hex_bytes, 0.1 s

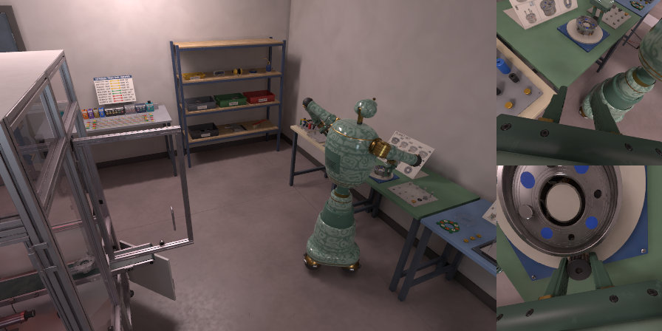R 1188 1304 2167, 0 100 0, 94 0 33, 33. L 765 1119 2535, 62 65 -45, -59 0 -81, 40. Base. Camera 2198, 0 49 87, 100 0 0

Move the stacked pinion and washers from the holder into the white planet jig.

80080281D800800800CB2800800800800800800A31800800800
